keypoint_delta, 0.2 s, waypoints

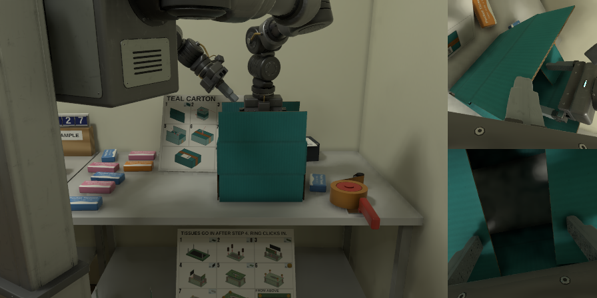R 114 319 1179, 0 99 10, 100 0 0, 110. L 31 228 1295, 70 69 -19, 34 -55 -76, 0. Base. Camera 517, 0 30 96, 100 1 0

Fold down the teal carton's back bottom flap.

R501503501500500499500500499 L501516467500500500500500500 B500500500
